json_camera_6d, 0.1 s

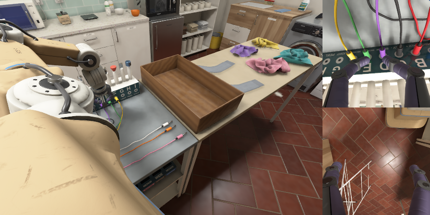R 497 371 101, 0 72 69, -57 -57 59, 126, tips 0 -74 146, 0 74 147. L -290 -33 760, -21 36 91, -89 32 -33, 23, tips 0 20 145, 0 -20 146. Base. Head 55 44. Camera 589, 0 -72 -70
{"right": {"position": [0.497, 0.371, 0.101], "rotation": [-0.820, 0.397, -0.412, -0.572, -0.569, 0.590], "gripper": 0.126, "thumb": [0.000, -0.074, 0.146], "index": [0.000, 0.074, 0.147]}, "left": {"position": [-0.290, -0.033, 0.760], "rotation": [0.413, 0.875, -0.252, -0.887, 0.324, -0.330], "gripper": 0.023, "thumb": [0.000, 0.020, 0.145], "index": [0.000, -0.020, 0.146]}, "base": [0.000, 0.000, 0.000], "head": [0.961, 0.767]}

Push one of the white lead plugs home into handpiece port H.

{"right": {"position": [0.497, 0.370, 0.101], "rotation": [-0.820, 0.397, -0.412, -0.572, -0.569, 0.590], "gripper": 0.126, "thumb": [0.000, -0.074, 0.146], "index": [0.000, 0.074, 0.147]}, "left": {"position": [-0.259, -0.030, 0.746], "rotation": [0.285, 0.913, -0.293, -0.948, 0.223, -0.227], "gripper": 0.025, "thumb": [0.000, 0.021, 0.145], "index": [0.000, -0.020, 0.146]}, "base": [0.000, 0.000, 0.000], "head": [0.959, 0.767]}
